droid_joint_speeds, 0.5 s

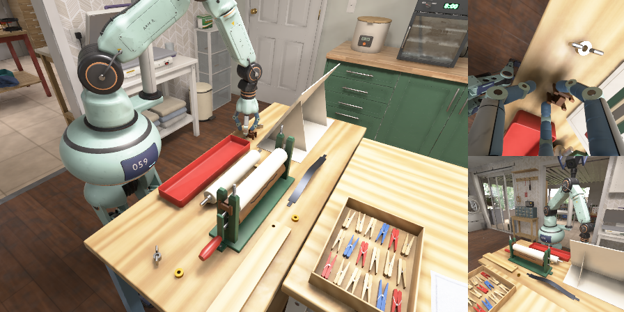R joints -58 45 105 -8 29 66, 248 422 29, 0 -1 -100, 100 0 0, 38, tips 0 -27 146, 23 14 146, -24 14 146. Torso joints 315. Base. Camera 754 -429 598, -45 68 -58, 83 56 2

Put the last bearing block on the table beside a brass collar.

[0.03, -0.15, 0.07, 0.02, 0.08, -0.05, 0.70, 0.000, -0.003, 0.000, 0.003, 0.001, 0.000, -0.003, 0.001, 0.000, 0.000, 0.000, 0.000, 0.000]
